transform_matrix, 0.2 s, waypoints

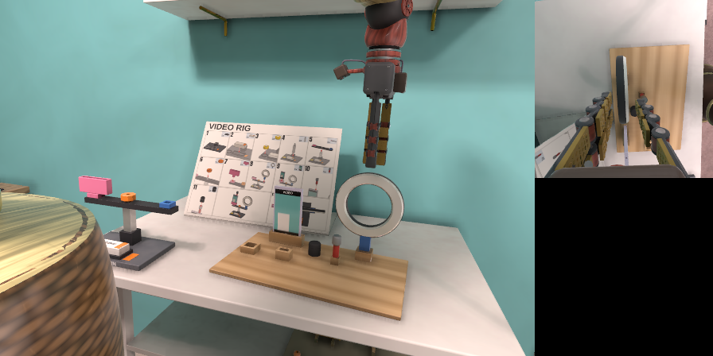R 605 -394 1033, -1 1 -100, -99 14 1, 34. Camera -148 -388 1142, 94 27 -22, 28 -96 3
matrix: -0.136 -0.991 -0.007 0.605 -0.991 0.136 0.006 -0.394 -0.005 0.008 -1.000 1.033; gripper: 0.034

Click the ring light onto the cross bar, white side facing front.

matrix: -0.135 -0.991 -0.003 0.606 -0.991 0.135 -0.002 -0.396 0.003 0.003 -1.000 1.033
